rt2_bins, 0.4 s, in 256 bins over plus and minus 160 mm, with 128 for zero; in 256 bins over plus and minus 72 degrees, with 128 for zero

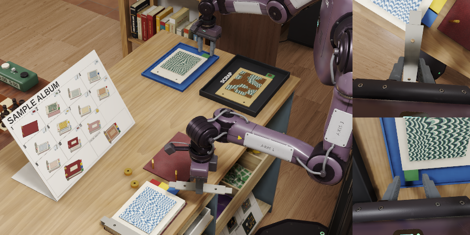R 481 -570 42, 0 0 -100, 90 -43 0, 45. L 418 216 98, -1 0 -100, 0 -100 0, 29. Base. Camera 338 1197 1204, 11 -75 -65, -99 -15 0

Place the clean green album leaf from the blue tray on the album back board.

0 129 127 115 128 128 128 150 128 128 128 128 128 128 255 128 128 128
